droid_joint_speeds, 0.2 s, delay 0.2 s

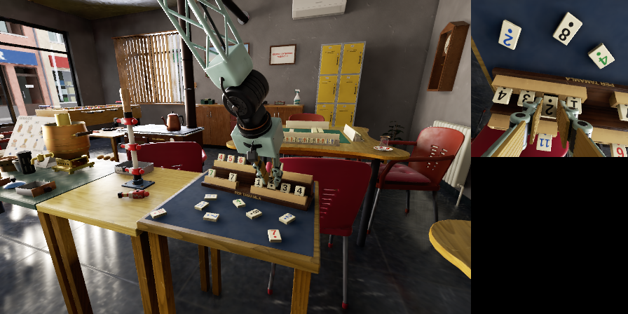R joints 38 60 83 71 17 -95, 928 -592 86, 56 -9 -82, 16 99 0, 28. Torso joints 150. Base. Camera 238 -716 370, 90 33 -29, 34 -94 -1

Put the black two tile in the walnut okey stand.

[0.00, 0.02, 0.02, 0.13, -0.01, -0.14, 0.87, 0.000, 0.000, 0.000, 0.00]
